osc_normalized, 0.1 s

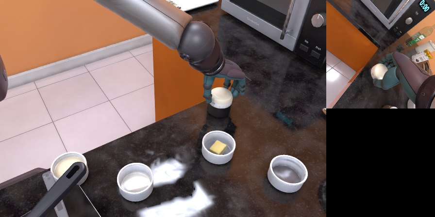R 610 -346 915, 0 0 -100, 99 13 0, 53, tips 16 17 124, 21 85 127, 3 86 126, -12 83 122, -28 90 109. Camera 183 -787 1433, 37 62 -69, 86 -52 -1

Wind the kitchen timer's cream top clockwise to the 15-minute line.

[-0.001, 0.001, -0.019, -0.001, 0.000, -0.083, 0.20, 0.000, 0.000, 0.000, 0.000, 0.000, 0.000, 0.000, 0.000, 0.000, 0.000, 0.000, 0.000, 0.000, 0.000, 0.000]
